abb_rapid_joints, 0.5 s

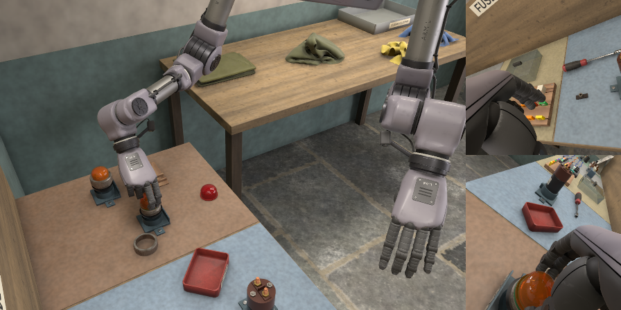R joints 6 19 85 51 -74 -64, 456 -307 87, -1 0 -100, 54 84 0, 41, tips 16 18 125, 23 74 125, 5 74 125, -12 43 55, -28 41 51. L joints 6 1 113 1 -82 1, 497 276 249, 0 0 -100, -100 0 0, 96, tips 15 12 123, 26 -105 124, 5 -106 125, -16 -106 122, -40 -102 103. Torso joints 656. Base. Camera 1069 230 819, -72 -35 -60, -43 90 0
T_ROB_R: MoveAbsJ [6.2,18.6,85.0,51.1,-73.6,-63.6], vmax, fine, tool0;
T_ROB_R: g_MoveTo 40.9;
T_ROB_R: Set_thumb [15.8,18.0,124.6];
T_ROB_R: Set_index [22.9,74.2,125.5];
T_ROB_R: Set_middle [5.0,73.5,125.4];
T_ROB_R: Set_ring [-11.8,43.0,55.4];
T_ROB_R: Set_little [-27.8,40.5,50.7];
T_ROB_L: MoveAbsJ [6.2,1.3,113.0,1.2,-82.1,0.6], vmax, fine, tool0;
T_ROB_L: g_MoveTo 96.0;
T_ROB_L: Set_thumb [15.0,12.0,123.1];
T_ROB_L: Set_index [25.9,-105.4,124.4];
T_ROB_L: Set_middle [5.0,-106.2,125.3];
T_ROB_L: Set_ring [-16.1,-106.3,121.7];
T_ROB_L: Set_little [-39.7,-102.0,103.2];
Set_torso [655.8];
Set_base [0.0,0.0,0.0];

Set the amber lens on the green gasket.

T_ROB_R: MoveAbsJ [6.1,19.1,86.7,51.3,-74.9,-62.7], vmax, fine, tool0;
T_ROB_R: g_MoveTo 49.3;
T_ROB_R: Set_thumb [15.7,12.2,124.7];
T_ROB_R: Set_index [23.1,79.5,125.6];
T_ROB_R: Set_middle [5.0,78.8,125.5];
T_ROB_R: Set_ring [-11.7,43.0,55.3];
T_ROB_R: Set_little [-27.6,40.6,50.7];
